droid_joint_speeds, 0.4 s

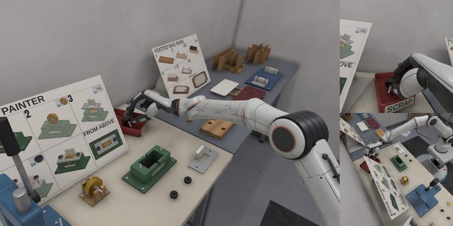R joints 21 49 68 89 40 -92, 939 -127 54, 51 47 -72, 86 -20 48, 13, tips 21 49 176, 33 83 178, 8 83 177, -15 61 79, -31 60 72. Torso joints 328. Camera 283 455 643, 52 -66 -54, -75 -66 8

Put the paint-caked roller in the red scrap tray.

[0.00, 0.00, 0.00, 0.00, 0.00, 0.00, 0.87, -0.008, -0.040, 0.011, 0.004, 0.027, 0.005, 0.000, 0.022, 0.006, 0.000, 0.000, 0.000, 0.000, 0.000, 0.000, 0.000]
